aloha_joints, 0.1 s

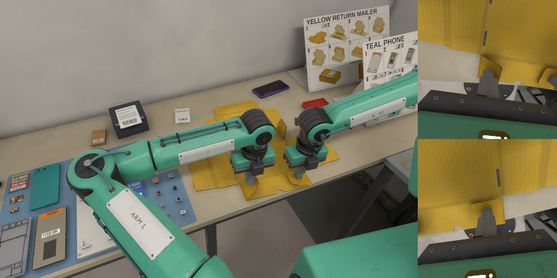R joints 113 23 -112 117 -76 70 -96, 462 -44 20, 1 0 -100, 4 -100 0, 0. L joints 96 38 -88 122 96 -92 86, 456 118 50, 0 0 -100, 4 -100 0, 0. Torso joints 451. Base. Camera 15 308 687, 70 -12 -70, -20 -98 -3
[1.670, 0.669, -1.541, 2.135, 1.681, -1.610, 1.507, 0.00, 1.978, 0.409, -1.960, 2.036, -1.328, 1.219, -1.672, 0.00, 0.451, 0.000, 0.000, 0.000]

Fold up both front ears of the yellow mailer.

[1.634, 0.632, -1.563, 2.125, 1.633, -1.582, 1.532, 0.00, 1.976, 0.407, -1.963, 2.036, -1.331, 1.219, -1.672, 0.00, 0.451, 0.000, 0.000, 0.000]
